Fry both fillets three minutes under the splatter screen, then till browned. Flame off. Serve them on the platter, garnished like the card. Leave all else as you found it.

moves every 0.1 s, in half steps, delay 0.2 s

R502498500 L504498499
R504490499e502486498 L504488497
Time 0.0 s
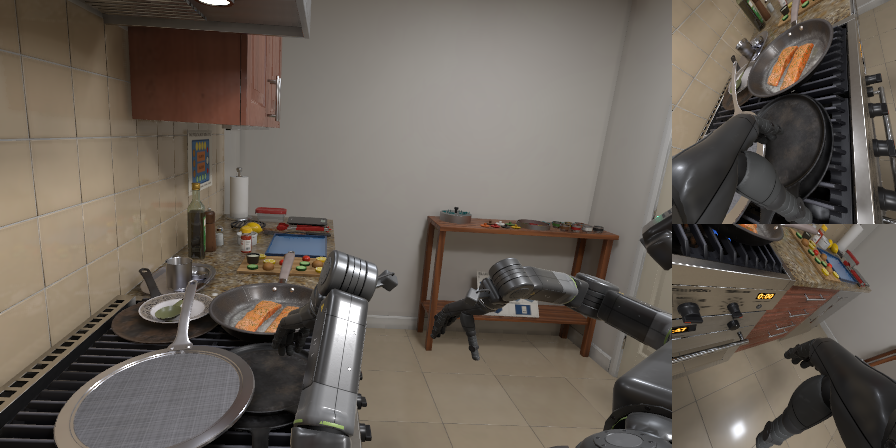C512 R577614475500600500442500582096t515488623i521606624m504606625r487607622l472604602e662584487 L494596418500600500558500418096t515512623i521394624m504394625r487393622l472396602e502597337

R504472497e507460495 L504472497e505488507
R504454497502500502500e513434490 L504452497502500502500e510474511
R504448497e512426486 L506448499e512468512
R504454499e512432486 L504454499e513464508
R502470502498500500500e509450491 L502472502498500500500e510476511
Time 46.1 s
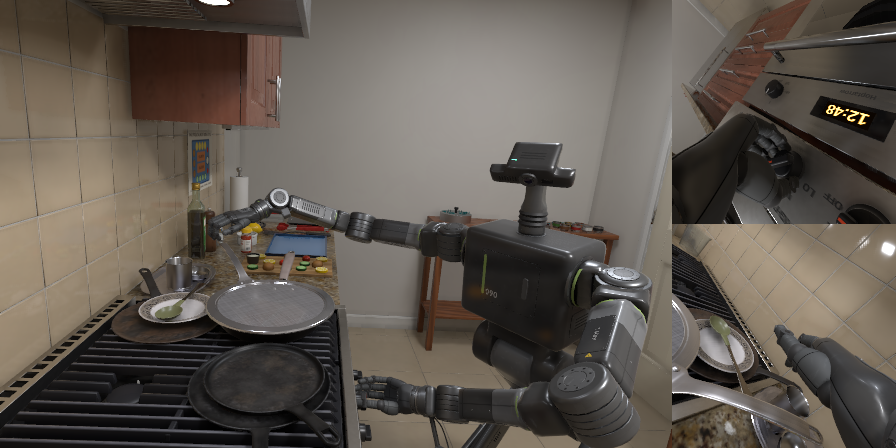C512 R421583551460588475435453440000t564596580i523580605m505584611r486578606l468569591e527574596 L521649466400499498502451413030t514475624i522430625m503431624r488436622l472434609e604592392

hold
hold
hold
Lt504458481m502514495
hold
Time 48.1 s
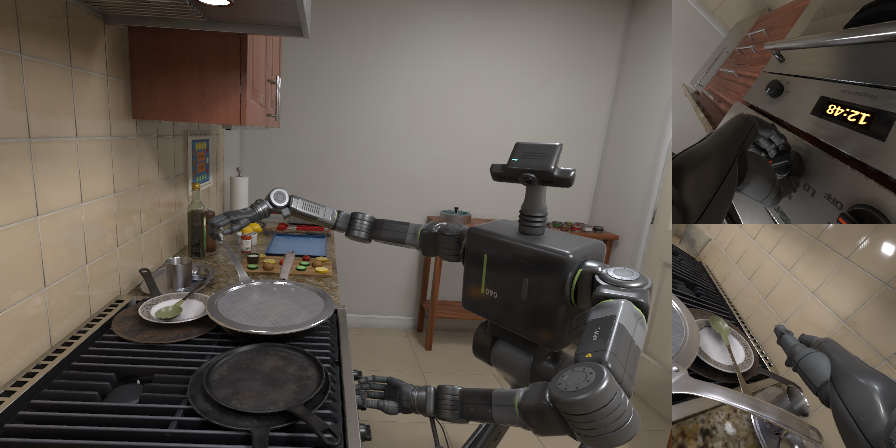C512 R421583551460588475435453440000t564596580i523580605m505584611r486578606l468569591e527574596 L521649466400499498502452413030t515476624i522430625m504431625r488436622l472434609e604592392

hold
hold
hold
hold
hold
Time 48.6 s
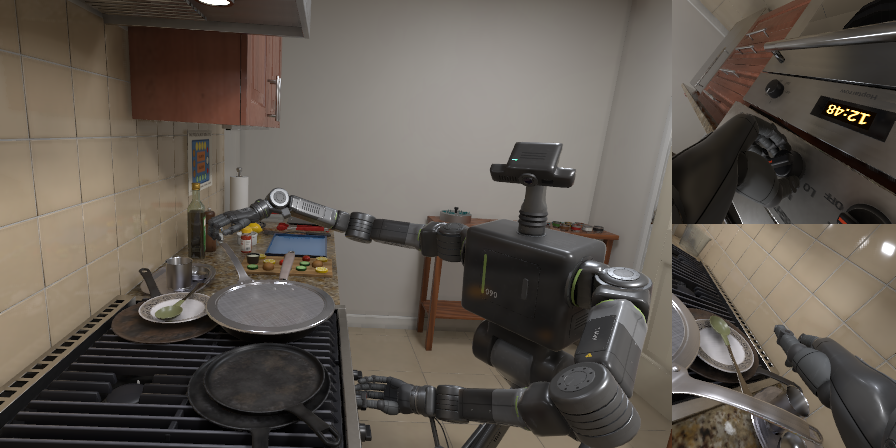C512 R421583551460588475435453440000t564596580i523580605m505584611r486578606l468569591e527574596 L521649466400499498502452413030t515476624i522430625m504431625r488436622l472434609e604592392

hold
hold
hold
hold
Lt505458482
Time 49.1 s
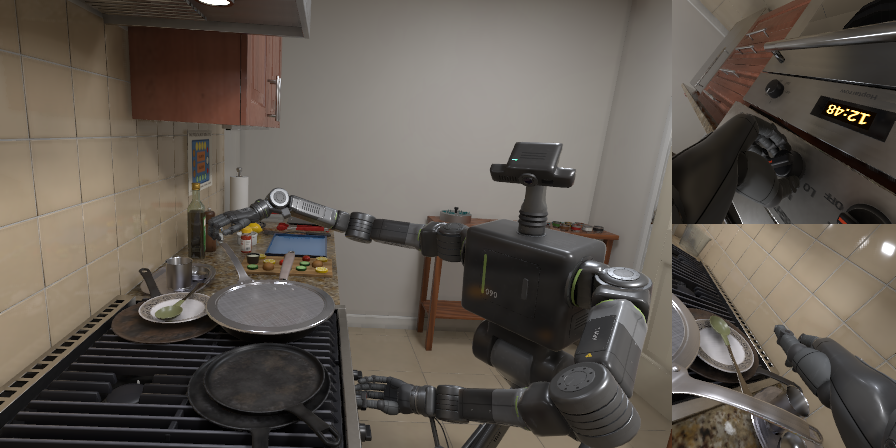C512 R421583551460588475435453440000t564596580i523580605m505584611r486578606l468569591e527574596 L521649466400499498502452413030t515476624i522430625m504431625r488436622l472434609e604592392

hold
hold
hold
hold
hold
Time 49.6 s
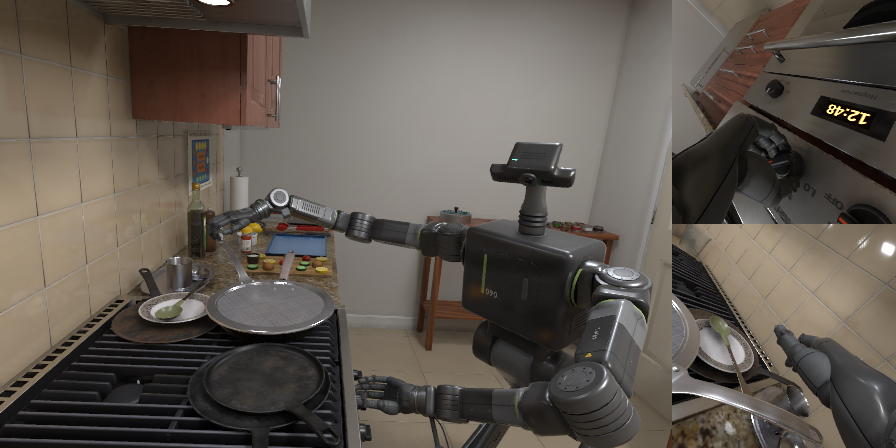C512 R421583551460588475435453440000t564596580i523580605m505584611r486578606l468569591e527574596 L521649466400499498502451413030t515476624i522430625m504431625r488436622l472434609e604592392

hold
hold
hold
hold
hold
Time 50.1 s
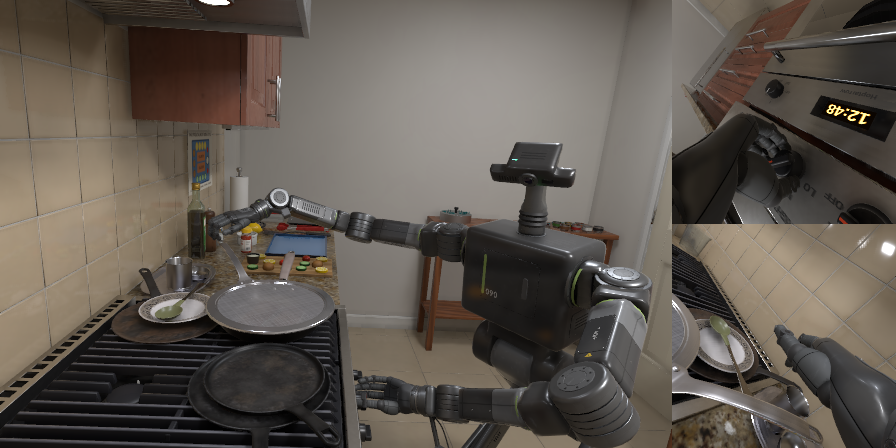C512 R421583551460588475435453440000t564596580i523580605m505584611r486578606l468569591e527574596 L521649466400499498502451413030t515476624i522430625m504431625r488436622l472434609e604592392

hold
hold
hold
hold
hold
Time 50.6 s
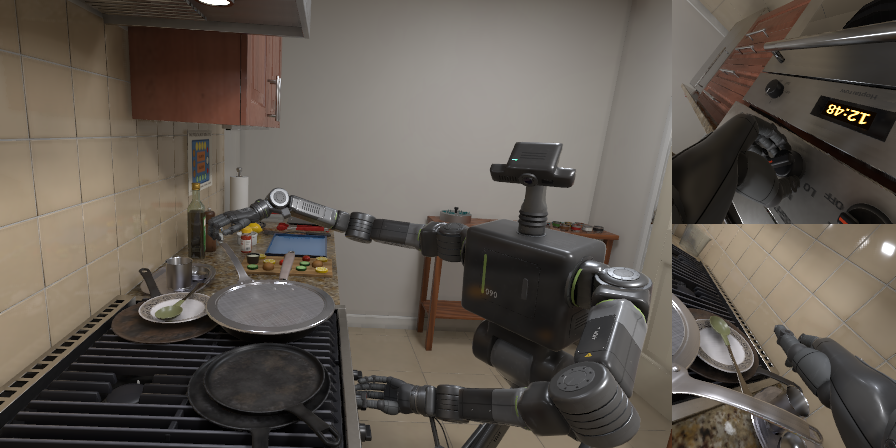C512 R421583551460588475435453440000t564596580i523580605m505584611r486578606l468569591e527574596 L521649466400499498502451413030t515476624i522430625m504431625r488436622l472434609e604592392

hold
hold
hold
hold
hold
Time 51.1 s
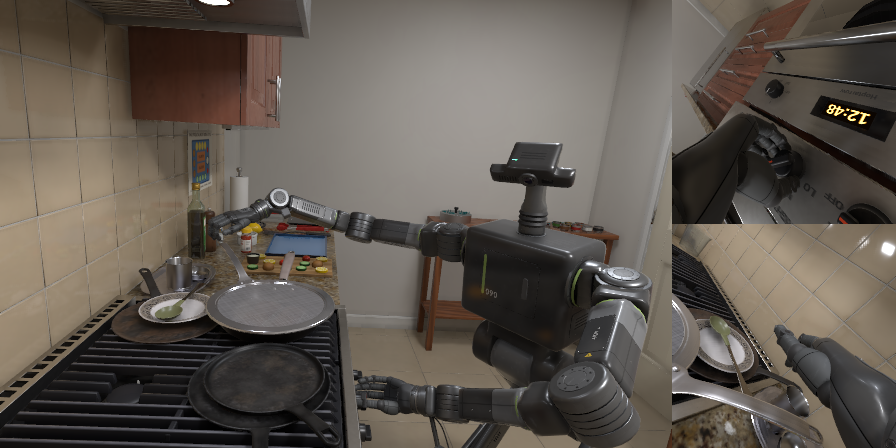C512 R421583551460588475435453440000t564596580i523580605m505584611r486578606l468569591e527574596 L521649466400499498502451413030t515476624i522430625m504431625r488436622l472434609e604592392

hold
hold
hold
hold
hold
